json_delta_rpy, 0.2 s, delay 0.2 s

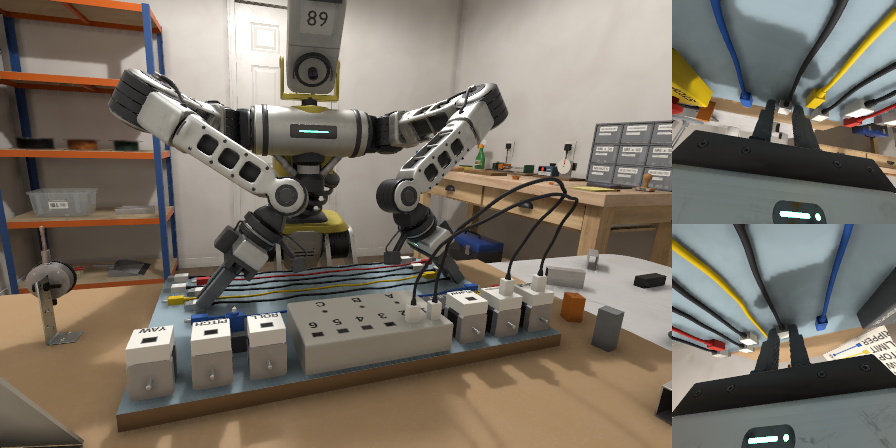R 444 -234 39, 4 -64 -77, 100 6 0, 15. L 412 230 38, -4 64 -77, -100 -7 0, 25. Base. Camera 1002 -168 285, -94 25 -22, 25 97 3

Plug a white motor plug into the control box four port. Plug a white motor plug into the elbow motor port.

{"right": {"position": {"x": 0.1, "y": 0.0, "z": 1.1}, "grip": 0.00}, "left": {"position": {"x": -0.7, "y": -0.4, "z": 1.0}, "rotation": {"roll": 0.1, "pitch": -0.4, "yaw": 0.6}, "grip": 0.00}}
